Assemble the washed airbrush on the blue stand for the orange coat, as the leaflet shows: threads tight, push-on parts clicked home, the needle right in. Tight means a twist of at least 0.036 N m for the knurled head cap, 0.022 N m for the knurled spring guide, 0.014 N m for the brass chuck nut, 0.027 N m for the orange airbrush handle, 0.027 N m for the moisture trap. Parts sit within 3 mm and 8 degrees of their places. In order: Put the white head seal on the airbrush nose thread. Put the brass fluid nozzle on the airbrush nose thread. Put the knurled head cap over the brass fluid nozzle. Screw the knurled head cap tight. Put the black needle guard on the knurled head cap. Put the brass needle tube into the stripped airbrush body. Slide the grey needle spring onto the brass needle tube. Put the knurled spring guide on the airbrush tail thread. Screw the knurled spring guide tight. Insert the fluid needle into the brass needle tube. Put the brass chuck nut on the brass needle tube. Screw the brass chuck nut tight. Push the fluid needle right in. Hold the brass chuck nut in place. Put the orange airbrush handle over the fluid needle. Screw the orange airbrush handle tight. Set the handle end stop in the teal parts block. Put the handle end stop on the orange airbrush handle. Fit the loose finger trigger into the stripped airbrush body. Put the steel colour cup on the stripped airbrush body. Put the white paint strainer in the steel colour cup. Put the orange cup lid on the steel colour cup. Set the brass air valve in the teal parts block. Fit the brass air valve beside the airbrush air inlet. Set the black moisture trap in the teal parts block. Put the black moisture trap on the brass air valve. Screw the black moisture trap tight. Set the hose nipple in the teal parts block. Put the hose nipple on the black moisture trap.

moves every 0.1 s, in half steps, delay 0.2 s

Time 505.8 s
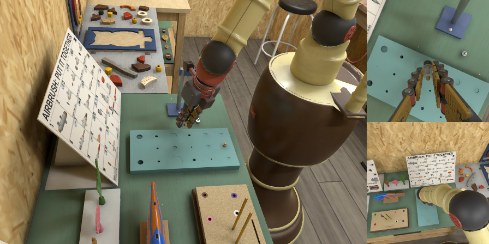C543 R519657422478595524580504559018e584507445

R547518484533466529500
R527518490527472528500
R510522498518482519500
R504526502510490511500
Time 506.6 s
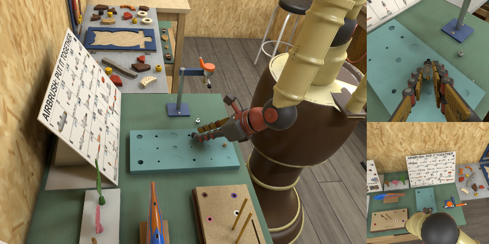C543 R532666417444573539557500582018e596519425

hold
hold
R501500503
hold
R503502504
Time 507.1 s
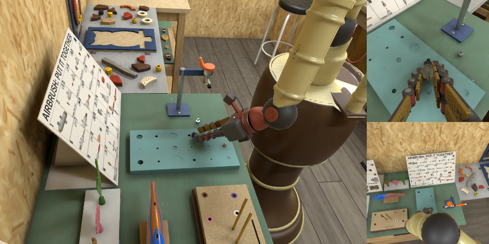C543 R532665417444573539557500582018e596519425

hold
R501502503
R501500503
hold
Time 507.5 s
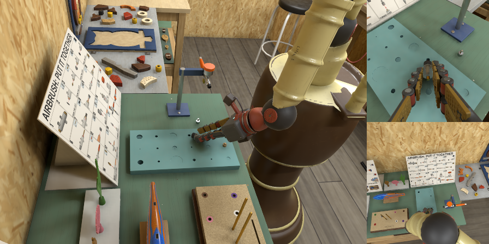C543 R532666417444573539557500582018e596520425

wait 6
R501496503500500500516
hold
hold
hold
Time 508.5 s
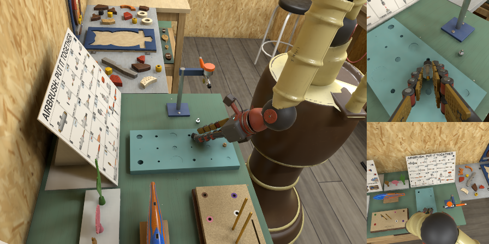C543 R532667417444573539557500582018e596520425

hold
hold
hold
hold
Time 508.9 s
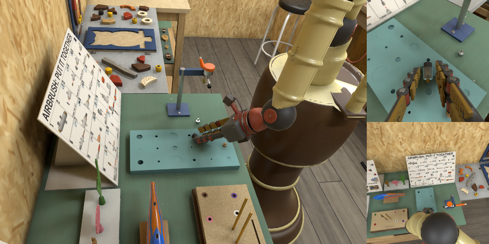C543 R532667417444573539557500582034e595520425

hold
R501496503494500493500
R501494503488500483500
R500490504481500474500
R499488506477500465500
R497486507472500460500
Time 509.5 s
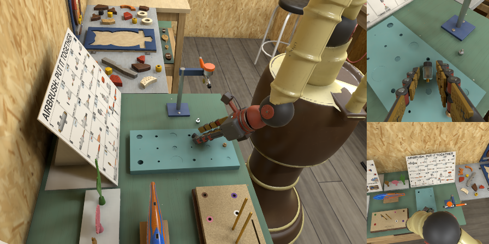C543 R532666417448577536557500582034e595518428

R493486506470500460500
R491486505470500460500
R490490507472500460500
R490490507475500464500
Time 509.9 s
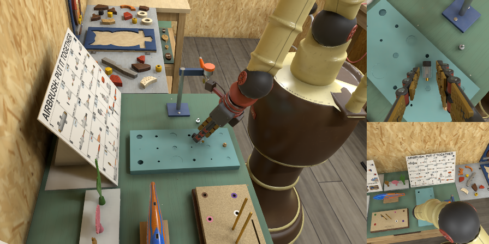C543 R531665418470593521557500582034e590509439

R493492506479500470500
R497494505482500476500
R500496504
R501496503495500496500
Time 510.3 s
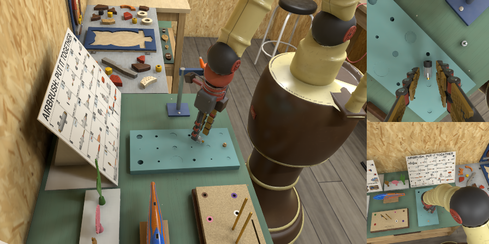C543 R529663419494600505557500582034e581505446

hold
hold
hold
R505508503500502500500
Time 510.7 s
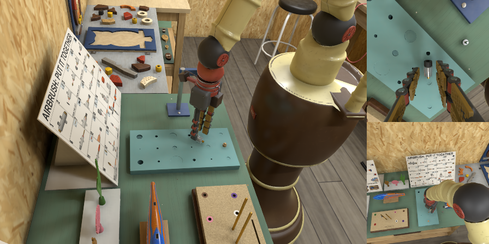C543 R529663419500600500557500582034e579506448

R508518502500504500500
R506522501
R502518501
R502510501
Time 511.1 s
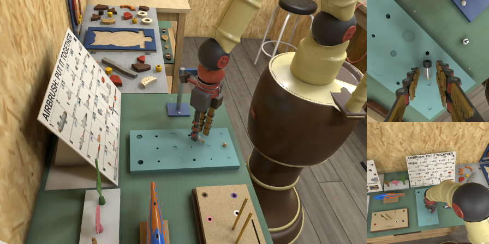C543 R530665419500600500558500581034e578507447

R503504504
hold
hold
hold
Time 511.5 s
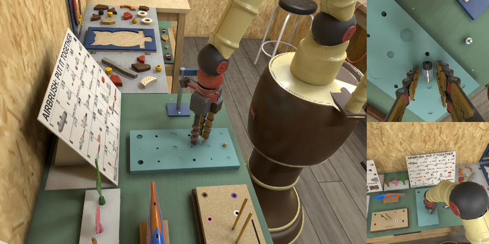C543 R530668419500600500559500581034e576508446

R500496500500500500480
hold
hold
hold
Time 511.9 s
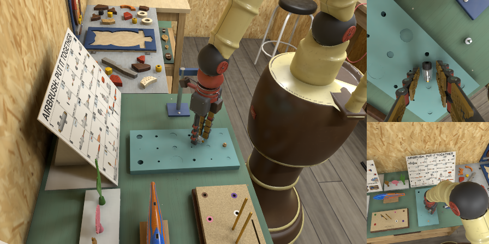C543 R530668419500600500559500581034e576508446

hold
hold
hold
hold
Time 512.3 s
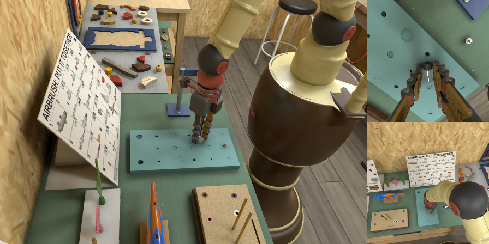C543 R529668419500600500559500581020e576508446

hold
R503496504500500500491
hold
hold
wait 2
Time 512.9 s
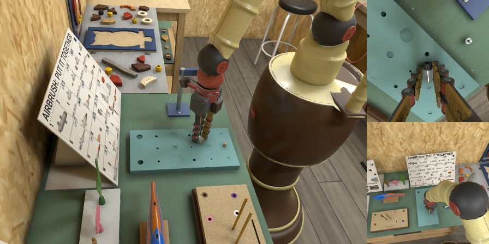C543 R530668419500600500559500581020e576508446

hold
R502480501502500501500
R502464501506502501500
R505462503520506505500
R510476507532510511500
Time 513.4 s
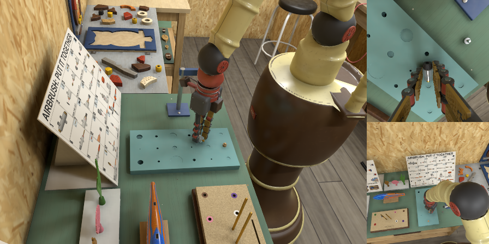C543 R530667419500600501559499581019e577508446

R513486515541512521500
R518490524544512529500
R523488540542510537500
R525486551539506545500
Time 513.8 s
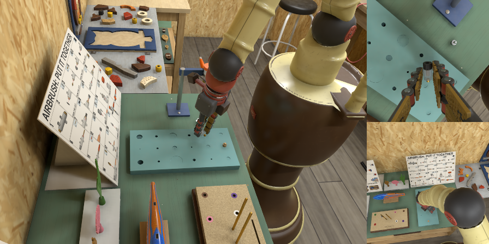C543 R531662421491597523565488575019e582506442

R523482564535504547500
R521480569535502547500
R517478572535502547500e516536448
R515480571535500547500e506546439
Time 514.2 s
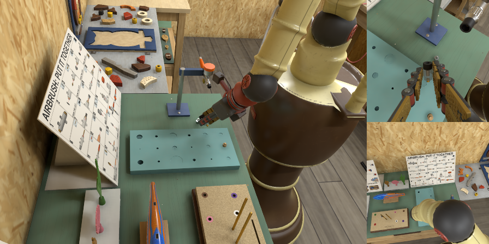C543 R535659431466581547572490569019e590508434

R510480569537500548500
R509482566538500546500
R504482557540500543500
R502486547541500539500
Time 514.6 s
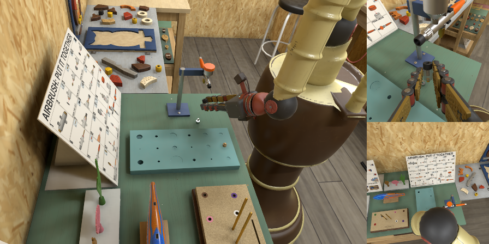C543 R537655445444553564574498567019e593516424

R500488538540500536500
R496490527537498530500
R491490524526498521500
R488490525515500511500
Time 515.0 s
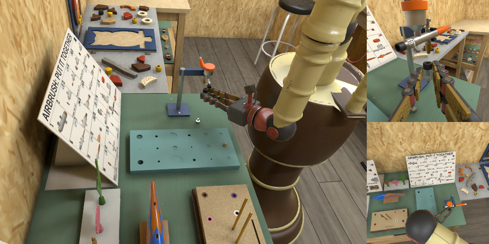C543 R537653453434518573574499567019e589534411

R493492521506500505500
R498496510
hold
hold
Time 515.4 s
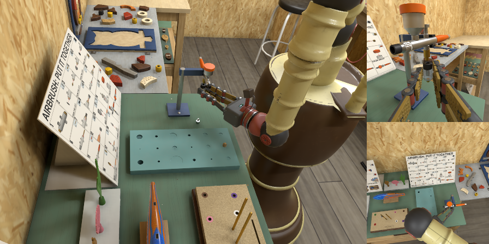C543 R535652457433506574574498567019e584543408

hold
R502496501
R500494500498500504500
hold
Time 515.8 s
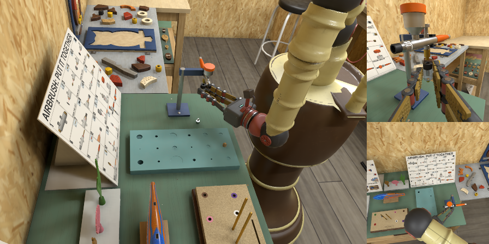C543 R535652456433506574574498567019e584543408

R502494501
R501492503
R501492503
R501492503
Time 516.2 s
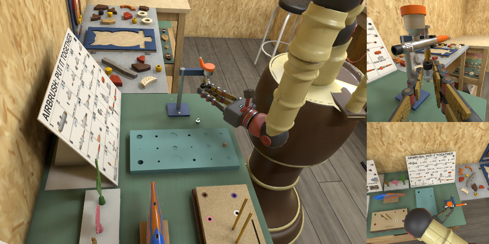C543 R535651456433506574574500567019e584543408

R504494502
R504492502
hold
R501492503
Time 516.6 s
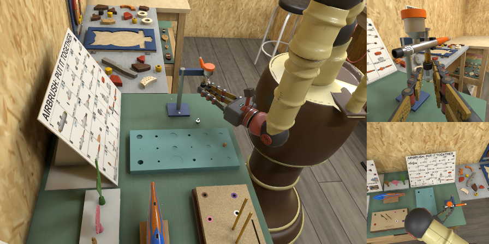C543 R535650456433506574574500567019e584542408

hold
R501492503
hold
R502492501
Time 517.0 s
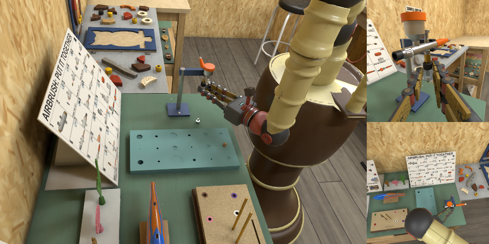C543 R535650456433506574574500567019e585541408

hold
R502492501
R501496503
hold
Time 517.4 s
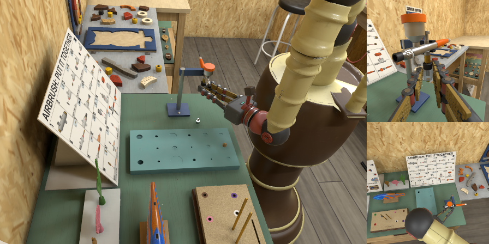C543 R535649456433506574574500567019e585541409

hold
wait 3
R501496503499492502500
R503496504499484502500
R505496504500472500500
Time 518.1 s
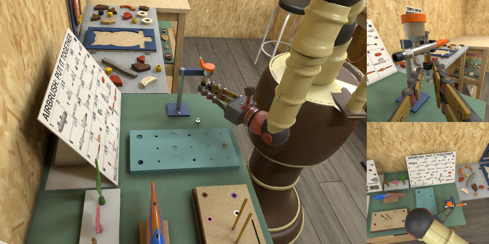C543 R535649456433506574574500567019e585541409

R504496506500464500500
R506496507500460500500
R506496507500462500500
R504496506500470500500
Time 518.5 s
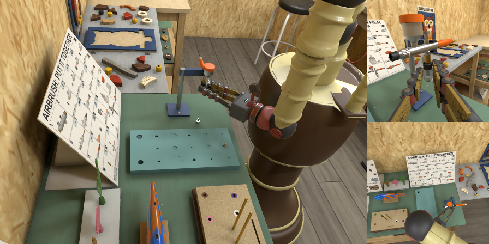C543 R535649456421506561561500579019e587541409

R504496506499480502515
R502496505499490502514
hold
hold
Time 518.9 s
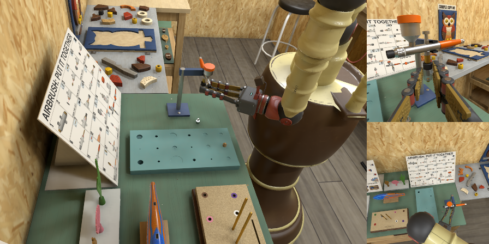C543 R536649457409506541541500591019e588543410

hold
hold
hold
hold
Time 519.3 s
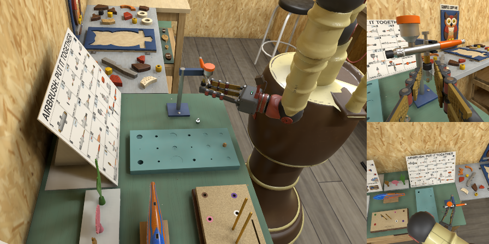C543 R536649457409506540540500592029e587544411

R502496501500502500500
R499498502504516506500
R496500500507532510500
R495500497506552507500
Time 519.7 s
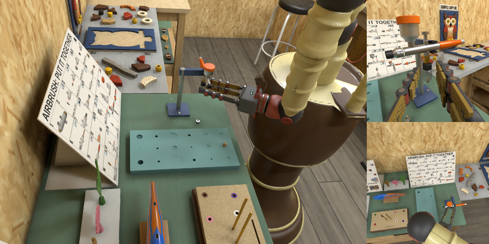C543 R536649457409506541541500591034e587543410

R495498497503568504500
R495498497499588502500
R495500497499602502500
R490498498498608499500
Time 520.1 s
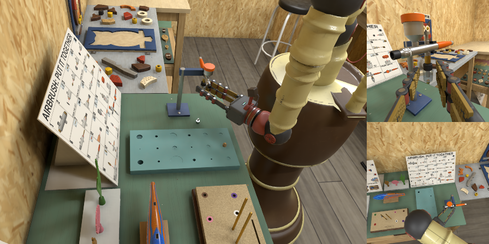C543 R534649457432499573573500568034e585545407

R491498500498608499500
R492496503500596500500
R495498506500582500500
R498496508500564500500
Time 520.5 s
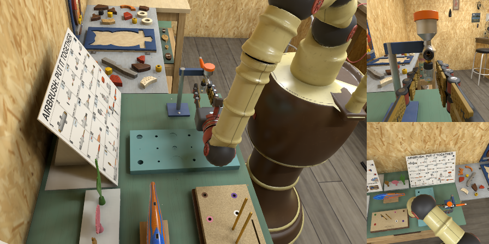C543 R532649455499500600600500501034e566551412

R499496506500548500484
R503496504502526501500
hold
hold
